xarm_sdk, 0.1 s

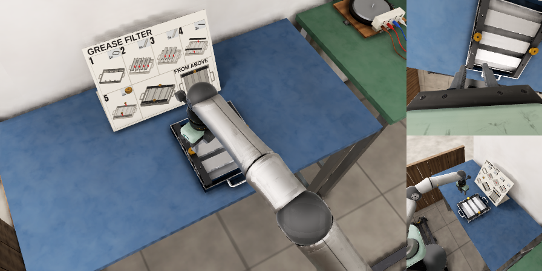R 655 169 172, 0 0 -100, 33 -94 0, 33. Base. Camera 194 423 1113, 44 -25 -86, -44 -90 3
arm.set_servo_cartesian([655.0, 169.0, 172.1, 179.9, 0.2, 19.3])
arm.set_gripper_position(258)
base.move(0.0, 0.0, 0.0)

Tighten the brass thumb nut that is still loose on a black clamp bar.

finish()
